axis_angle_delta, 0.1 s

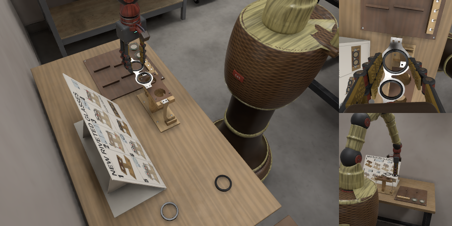R 557 -210 196, 1 -1 -100, -99 -11 -1, 52. Base. Camera 860 465 858, -34 -49 -80, -83 56 1

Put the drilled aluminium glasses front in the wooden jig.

position: -1.6 4.4 -0.8; rotation: 0.95 0.32 0.01 0.6; gripper: 4.3
base: 0.0 0.0 0.0
